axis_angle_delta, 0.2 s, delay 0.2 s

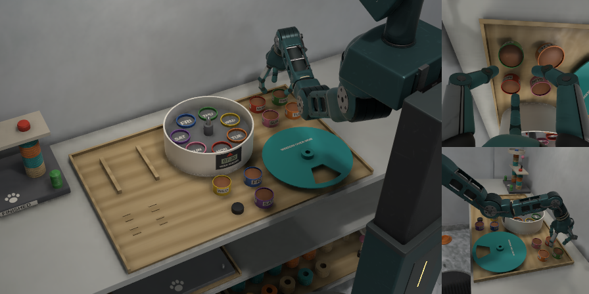R 615 -265 92, 5 6 -100, -78 63 0, 67, tips 0 -42 152, 36 21 153, -36 21 153. Base. Camera -566 960 1333, 57 -48 -67, -64 -77 0

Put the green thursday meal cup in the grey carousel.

position: 0.2 -3.3 -1.8; rotation: -0.15 0.13 -0.98 2.5; gripper: 6.7; thumb: 0.0 0.0 0.0; index: 0.0 0.0 0.0; middle: 0.0 0.0 0.0
base: 0.0 0.0 0.0
